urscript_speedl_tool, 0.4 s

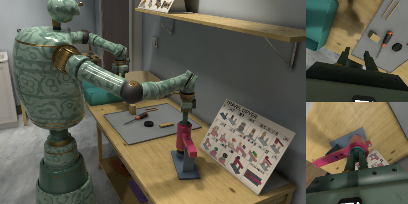R 171 587 1201, 1 100 1, 6 -1 100, 13. L -198 582 1760, 0 100 -1, 71 -1 -71, 44. Base. Camera 792, 1 38 93, 100 -3 0

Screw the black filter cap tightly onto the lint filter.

speedl(in_tool([0.033, 0.059, -0.072, 0.00, 0.01, -0.03]), a=5) # right
rq_move(126) # right
speedl(in_tool([0.000, 0.000, 0.000, 0.00, 0.00, 0.00]), a=5) # left
rq_move(153) # left
set_base([0.000, 0.000, 0.000])
